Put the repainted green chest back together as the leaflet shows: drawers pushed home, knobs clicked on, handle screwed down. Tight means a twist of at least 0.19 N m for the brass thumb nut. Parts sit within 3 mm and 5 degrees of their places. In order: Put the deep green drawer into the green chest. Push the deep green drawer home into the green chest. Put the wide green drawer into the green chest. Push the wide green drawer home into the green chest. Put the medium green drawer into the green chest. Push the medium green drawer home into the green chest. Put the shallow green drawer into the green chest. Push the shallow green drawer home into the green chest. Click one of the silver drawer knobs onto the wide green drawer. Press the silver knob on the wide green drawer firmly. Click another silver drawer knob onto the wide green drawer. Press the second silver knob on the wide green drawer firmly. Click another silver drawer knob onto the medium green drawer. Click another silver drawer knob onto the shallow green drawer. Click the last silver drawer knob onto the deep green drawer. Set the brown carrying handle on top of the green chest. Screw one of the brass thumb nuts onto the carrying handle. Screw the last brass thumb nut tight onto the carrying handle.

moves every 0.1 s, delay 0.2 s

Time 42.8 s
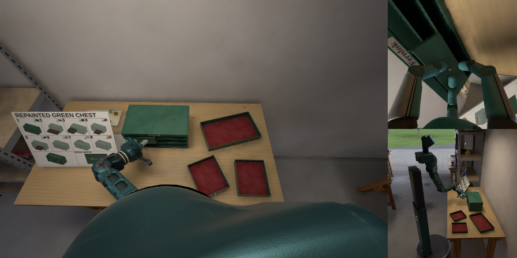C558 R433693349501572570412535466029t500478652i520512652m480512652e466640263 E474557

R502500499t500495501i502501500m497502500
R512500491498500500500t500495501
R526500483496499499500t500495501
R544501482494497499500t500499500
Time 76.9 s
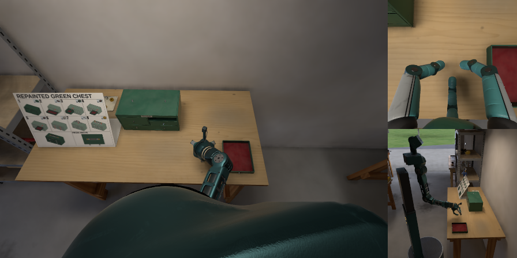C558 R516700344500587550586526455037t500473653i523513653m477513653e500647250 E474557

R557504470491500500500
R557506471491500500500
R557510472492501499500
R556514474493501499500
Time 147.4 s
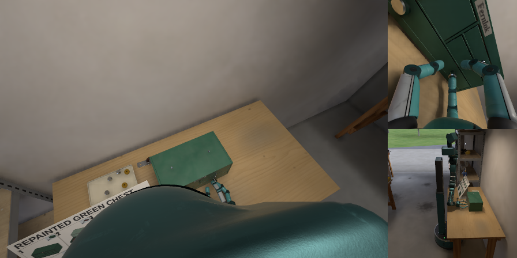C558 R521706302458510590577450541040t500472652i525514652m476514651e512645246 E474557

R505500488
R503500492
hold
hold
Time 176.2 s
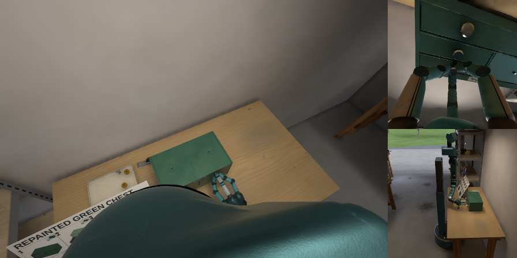C558 R525689307453500588415474455013t500487651i514508652m488507652e484647240 E474557

Ri466480471m533482473
Rt500519489i473484481m526486482
R500500501t500507497i490494495m510495495
Rt500499500i500500501m499500500
R500500501t500499500i501500500
Rt500498500i501501500m499501500
Rt500498500i501501499m499501500
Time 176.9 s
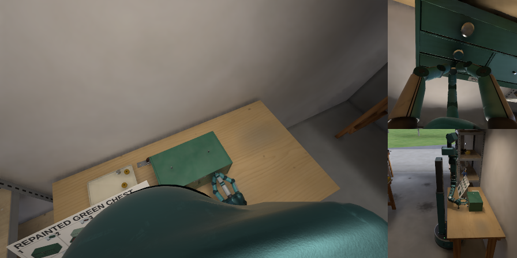C558 R525689307453500588415474455015t500486652i515509652m487508652e484647240 E474557

R500499499t500494500i504502499m495503500
R505499488501499500500t500490500i509505499m491505500
R511498479502497498500t500491500i508505500
R512491485505490493500t500494501i504502501
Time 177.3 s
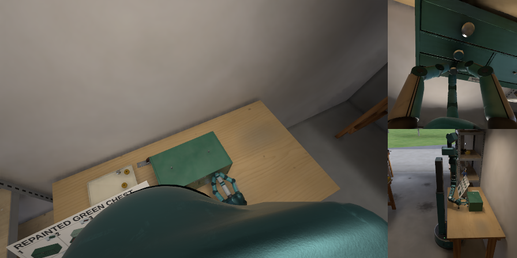C558 R526689307453500588415474455021t500482652i518510652m484509652e484647240 E474557

R509482497509482488500
R506478504511477485500
R504477505512476485500
R501476507512476486500
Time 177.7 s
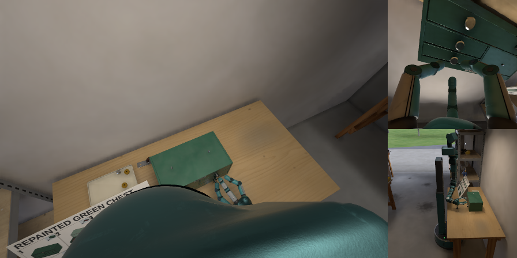C558 R529684302438499578422489438039t500473653i525514653m477513652e498647242 E474557

R499476508512476486500m499500500
R496477510511476486500
R494478512511476486500
R490479515510476486500
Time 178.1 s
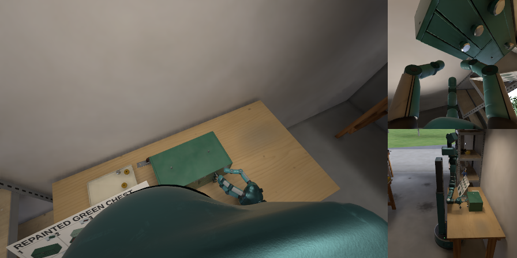C558 R529675304417502556445513417039t500473653i524514653m476514652e510646245 E474557

R486481517510476486500
R480483518510476485500
R475485519509476485500
R468489520509477484500
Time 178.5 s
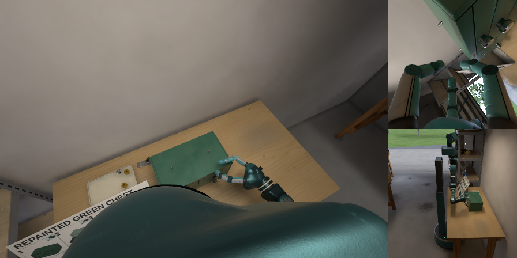C558 R524667309404515524482534408039t500473653i524514653m476514652e519643253 E474557

R462492521509478483500
R456494521509479482500
R451496519509480481500
R445499518510481481500
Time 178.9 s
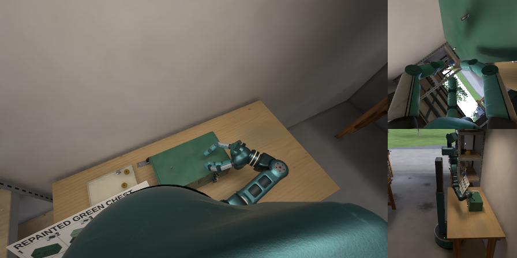C558 R509663317409540491528546416039t500473653i524514653m476514652e517641264 E474557

R441502516511481481500
R438504514512480482500
R436506513512479483500
R435509511512479485500
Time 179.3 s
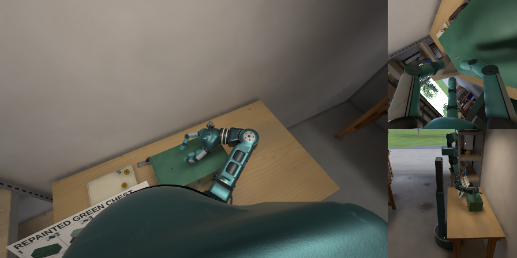C558 R489663323426564477560545434039t500473653i524514653m476514652e510642268 E474557

R435512509512478487500
R436517506511477488500
R438521504511476488500
R441527501511475489500
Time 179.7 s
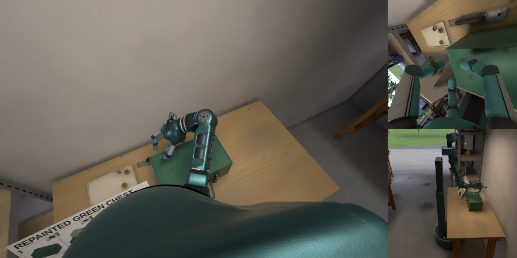C558 R460668328456584469589535470039t500473653i524514653m476514652e495640277 E474557

R443531498511474491500
R445535494512474492500
R447538492512474493500
R449541489513475494500
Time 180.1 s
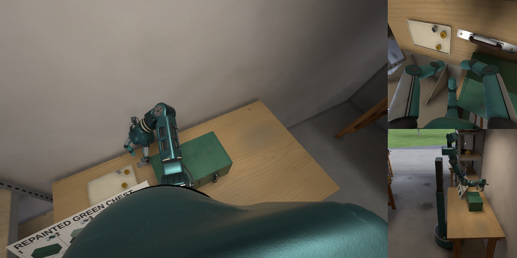C558 R436680328481594471597522510039t500473653i524514653m476514652e480635284 E474557

R451543487515475495500
R454544486517476497500
R459540487517478499500
R475526491512486500500
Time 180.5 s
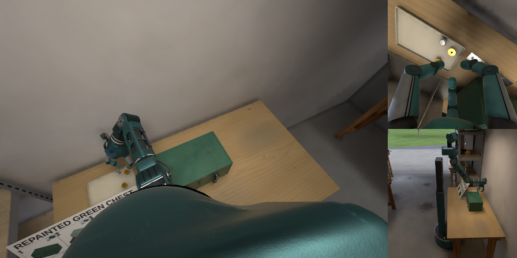C558 R417695324497599484589510544039t500473653i524514653m476514652e468631285 E474557

hold
hold
hold
hold
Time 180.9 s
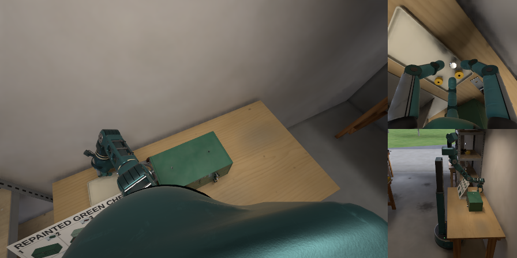C558 R406706321500600500578500563039t500473653i524514653m476514652e460628284 E474557

hold
hold
hold
R500507500t500506500i495497500m504498500
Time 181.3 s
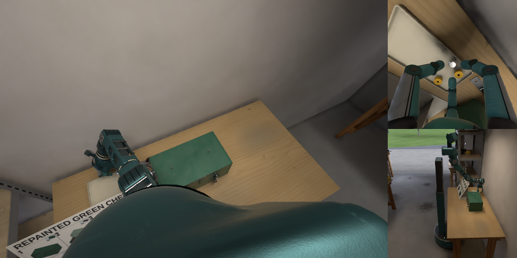C558 R406706321500600500578500563039t500473653i524514653m476514652e460628283 E474557

R500514501
R499515501t500506500i495497500m504498500
R499512500t500506500i495497500m504498500
R500507500t500505500i495497500m504498500
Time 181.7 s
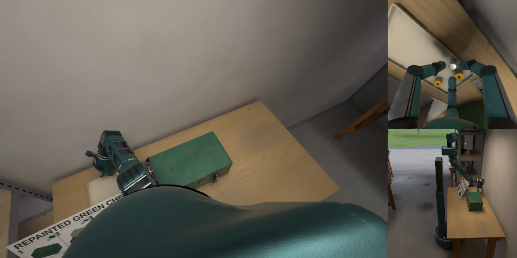C558 R406709321500600500578500563032t500477653i521512653m478513652e458627285 E474557

R500502500t500506500i495497500m504498500
Rt500506500i495497500m504498500
Rt500506500i495497500m504498500
Rt500502499i498499499m501499500
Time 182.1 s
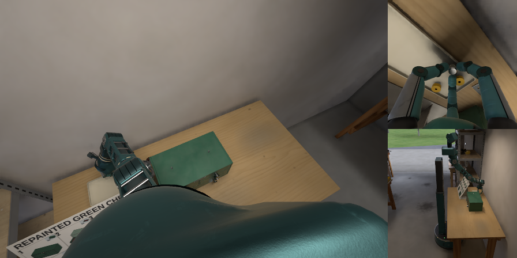C558 R406712321500600500578500563020t500483653i516509653m482510652e457624287 E474557

Rt500512493i485491490m514492492
Rt500522486i472484479m527485481
Rt500528481i465480471m535480472
R500498500
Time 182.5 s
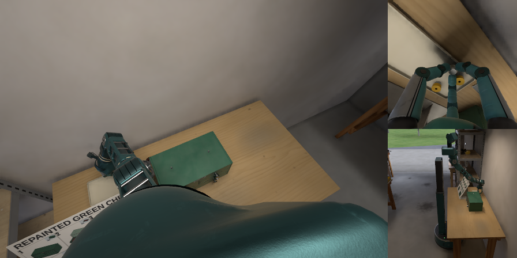C558 R406712321500600500578500563014t500487652i513508652m484509652e457624286 E474557

R502487501t500526483
R506475506501500500500i467481472
R519470520502498502500
R533472534504496504500
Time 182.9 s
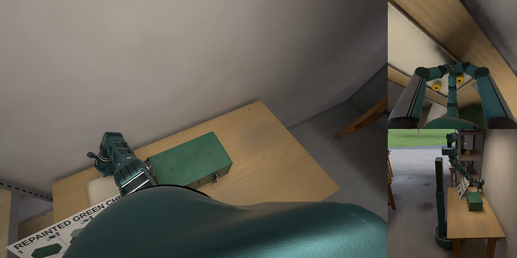C558 R406710321500600500578500563013t500488651i512507652m484509652e458626285 E474557

R541473541507496506500
R544474540511497507500
R545474537516499507500
R545476533521501507500
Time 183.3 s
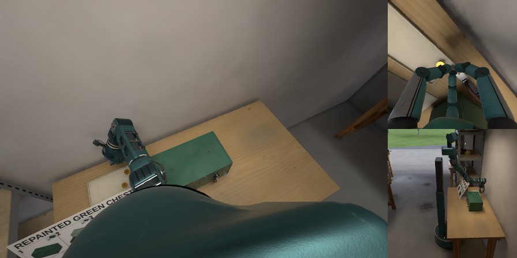C558 R420696335492599508575500566013t500488651i512507652m484509652e471632285 E474557

R543477528525504507500
R541479524528506506500
R539479521529506506500i467482473m534480472
R538480519528506506500
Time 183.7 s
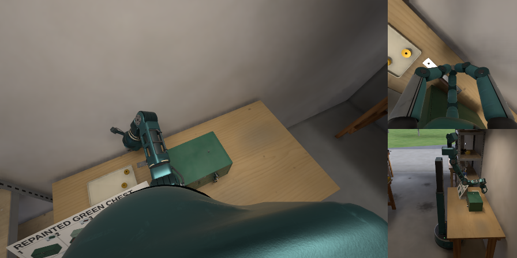C558 R438686350482590539577488562013t500488651i512507652m484509652e484640274 E474557

R537480518528506506500i467482473
R537481517529506505500t500525484i467482473
R538480517529507505500i467482473
R539480517528507506500i467483473
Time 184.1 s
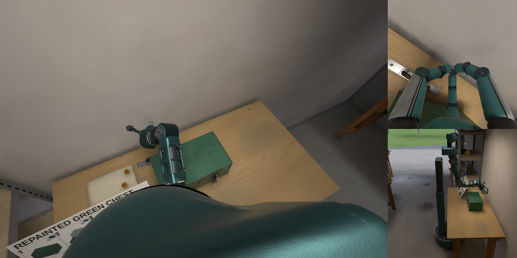C558 R452678358480569569583475550013t500488651i512507652m484509652e490645263 E474557

R538479517528507506500i467483473
R538479517529507505500i466483473
R538479517529508504500i466483473
R536481516526509504500i466483473
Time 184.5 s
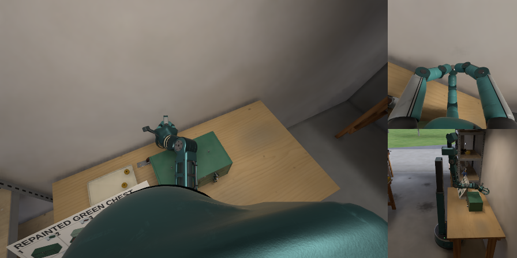C558 R468668366483534593590466529013t500488651i512507652m484509652e494647252 E474557

R523488510517506502500i466483473
R509495503i466483473m535481471
Ri466483473
Ri466483473
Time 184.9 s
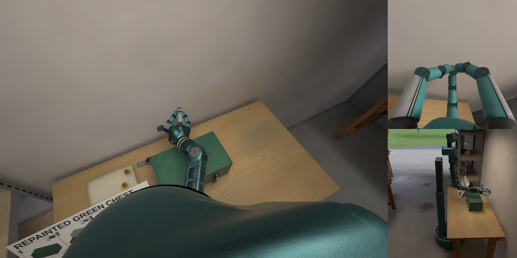C558 R482659372493500600593465507013t500488651i512507652m484509652e495647251 E474557

R499500500i466483473
Ri466483473
Ri466483473 B498500501
Ri466484473 B490500503
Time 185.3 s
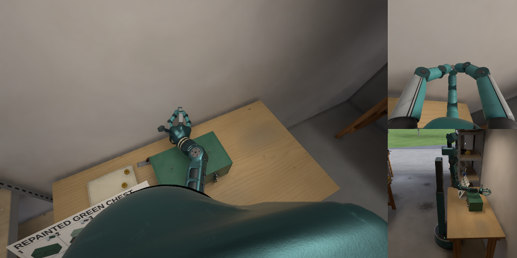C558 R483659372493498600593464506013t500488651i512507652m485509652e495647251 E474557

Ri466484473m535481471 B478500506
Rt499525484i466484473m535481471 B466500509
Rt499525484i466484473m535481471 B455499513
Rt499525484i466484473m535481471 B447499515
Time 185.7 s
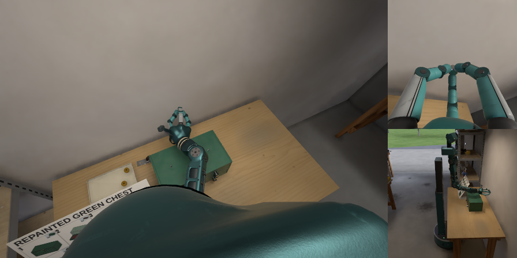C558 R483660372493499600593464506013t500488651i512507652m485509652e496647249 E474557

Rt499525484i466484473m535481471 B440499516
Rt499525484i466484473m535481471 B435499516
Rt499525484i466484473m535481471 B432499518
Rt499525484i466484473m535481471 B432499518
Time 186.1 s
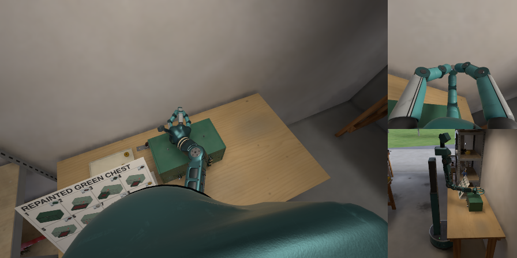C558 R483659372493498600593464506013t500488651i512507652m485509652e497647248 E474557

Rt499525484i466484473m535481471 B434499518
Ri466484473m535481471 B438499516
Ri466484473m535481471 B443499514
Rt499524485i466485473m535481471 B451499512
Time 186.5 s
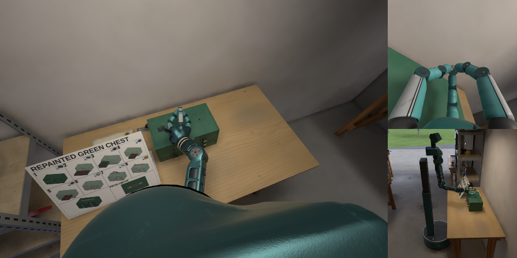C558 R483659372493498600593464506013t500488651i512507652m485509652e495647251 E474557

Rt499524485i466485473m535481471 B461499510
Rt499524485i466485473m535481471 B472500507
Rt499524484i466485473m535481470 B484500503
Rt499524484i466485473m536481470
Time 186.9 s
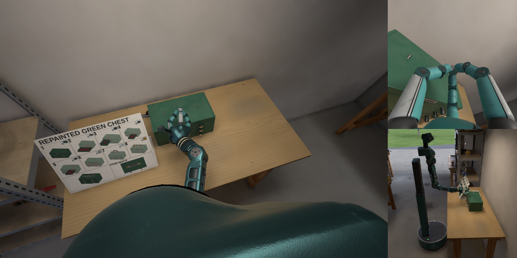C558 R482659373493498600593464506013t500488651i512507652m485509652e495647252 E474557

Rt499524485i466485473m536481470
Rt499524485i466485473m536481470
Rt499524485i465485473m536481470
Rt499524485i465485473m536481470
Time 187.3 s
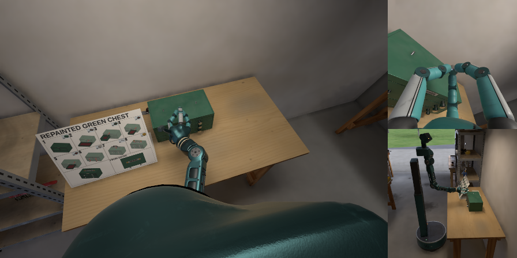C558 R483659372493498600593464506013t500488651i512507652m485509652e495647251 E474557

Rt499524485i465485473m536481470
Rt499524485i465485473m536481470
Rt499524485i465485473m536481470
Rt499524485i465485473m536481470
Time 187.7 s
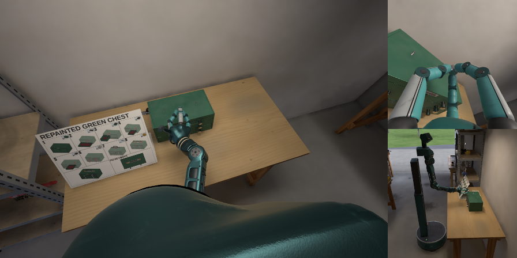C558 R482659373493498600593464506012t500488651i512507652m485509652e495647251 E474557

Rt499524485i465485473m536481470
R500501499500500499500t499524485i465485473m536481469
R498511492502498490500t499524485i465485473m536481469
R495525484504496479500t499524485i465485473m536481469
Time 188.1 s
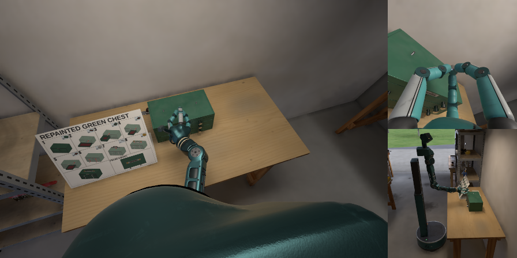C558 R483659372493499600593464506012t500488651i512507652m485509652e495647250 E474557

R492535480505495473500t499524485i465485473m536481470
R491537480505494471500t499524485i465485473m536481470
R491538482504494470500t499524485i465485473m536481469
R491539484504494471500t499524485i465485473m536481469
